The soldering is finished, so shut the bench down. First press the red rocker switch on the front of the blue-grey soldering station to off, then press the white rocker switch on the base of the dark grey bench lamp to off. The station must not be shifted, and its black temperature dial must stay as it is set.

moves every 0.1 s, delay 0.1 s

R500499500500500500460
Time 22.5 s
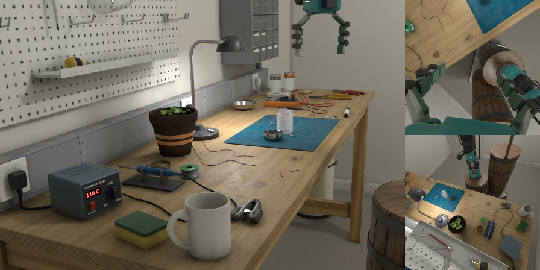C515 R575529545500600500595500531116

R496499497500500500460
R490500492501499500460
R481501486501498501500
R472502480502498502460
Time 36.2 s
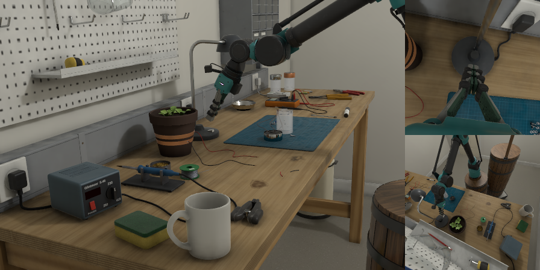C515 R504583625457587525551501586000

R529469483500500501540
R533467481500500501540
R534467480500500500540
R532470480500500500540
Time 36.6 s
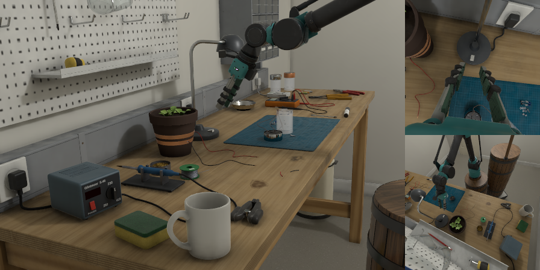C515 R516570618456586525551500586044

R528475483500500500540
R523481486500500500540
R516486490500500500537
R510491494
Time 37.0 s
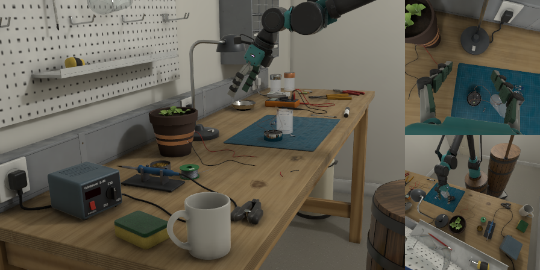C515 R527560611456586525551500586101

R505495497
R502498499
hold
hold
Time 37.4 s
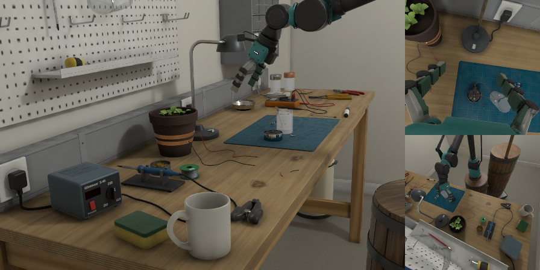C515 R529559610456586525551500586116

hold
hold
hold
hold
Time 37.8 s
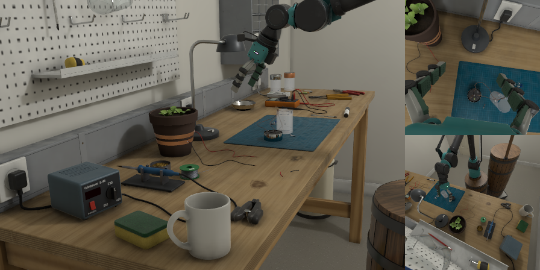C515 R529559610457586525551500586116

hold
hold
hold
hold
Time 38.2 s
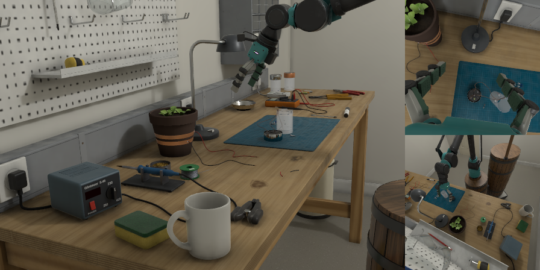C515 R529559610457586525551500586116

done
